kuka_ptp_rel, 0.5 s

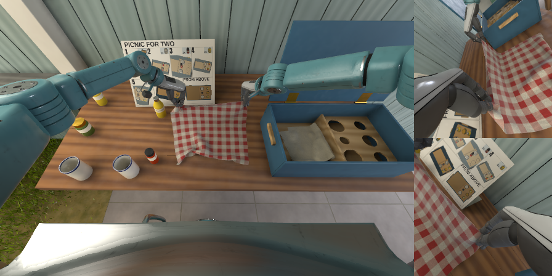R joints 97 28 -125 80 60 -31 63, 600 -162 137, 0 0 -100, 97 25 0, 0, tips 15 48 124, 23 54 127, 3 46 124. L joints 77 22 -88 50 109 -50 -51, 602 119 137, 0 1 -100, -39 92 0, 0, tips 17 -40 125, 22 -52 126, 5 -38 120. Torso joints 384. Base. Head 0 57. Camera 114 0 627, 54 0 -84, 0 -100 0

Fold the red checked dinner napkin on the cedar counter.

R: PTP_REL {A1 10.54, A2 7.58, A3 0.47, A4 17.49, A5 0.31, A6 -7.63, A7 2.44}
R: GRIP(0.6)
L: PTP_REL {A1 8.04, A2 11.13, A3 -3.52, A4 23.45, A5 -3.68, A6 -0.16, A7 15.09}
